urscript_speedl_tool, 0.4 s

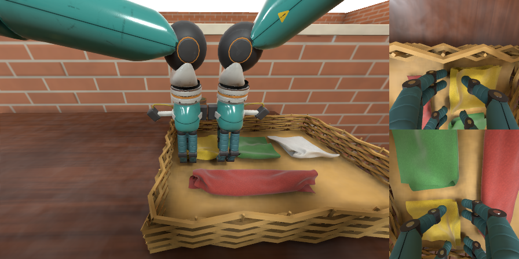R 75 219 283, 0 99 12, 2 12 -99, 27, tips 0 -23 146, 12 22 147, -12 21 147. L -16 219 278, 0 99 12, -2 -12 99, 26, tips 0 22 146, 12 -21 147, -12 -21 146. Base. Head 0 29. Camera 259, 0 48 88, 100 0 0

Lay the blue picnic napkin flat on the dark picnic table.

speedl(in_tool([0.000, 0.005, -0.018, -0.05, 0.00, 0.00]), a=5) # right
rq_move(188) # right
set_thumb([0.000, -0.002, 0.000]) # right
set_index([0.000, 0.003, 0.000]) # right
set_middle([0.000, 0.002, 0.000]) # right
speedl(in_tool([0.000, -0.005, -0.017, 0.06, 0.00, 0.00]), a=5) # left
rq_move(187) # left
set_thumb([0.000, 0.005, 0.000]) # left
set_index([0.000, -0.005, 0.000]) # left
set_middle([0.000, -0.004, 0.000]) # left
set_base([0.000, 0.000, 0.000])
set_head([0.00, 0.00])
